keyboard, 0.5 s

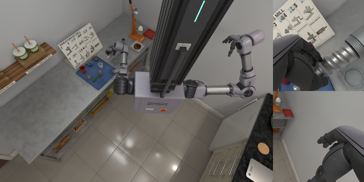R 679 798 772, 1 100 0, 2 0 100, 96, tips 15 -12 123, 26 105 124, 5 106 125, -16 106 122, -40 102 103. L -160 1299 1106, 0 100 1, 78 0 -63, 33, tips 15 -24 124, 23 -72 125, 5 -72 125, -13 -72 122, -32 -67 109. Base. Camera 1475, 6 88 46, 100 -7 0

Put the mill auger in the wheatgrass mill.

L> d4 w4 x15 little -1 0 0
